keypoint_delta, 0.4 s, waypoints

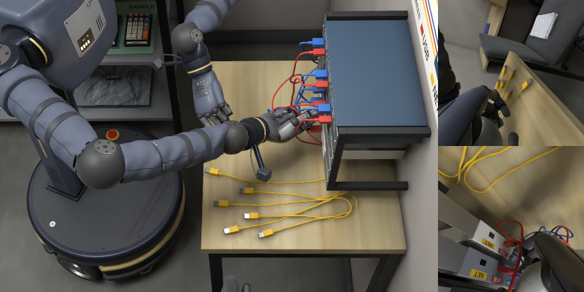R 182 1248 897, 90 -19 40, 5 94 33, 28, tips 15 17 125, 15 77 125, 6 44 73, -10 40 67, -22 39 59. L -27 1315 935, 50 87 -3, 7 0 100, 14, tips 17 -26 106, 17 -68 108, 7 -43 75, -10 -40 66, -21 -39 60. Camera 1394, -2 84 55, 100 3 0

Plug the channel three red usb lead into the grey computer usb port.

R452502484487495525489488518t500501500i500499500m500500501r500500500l500500501 L500500500500500504499500496t500500500i500500500m500500500r500500500l500501500
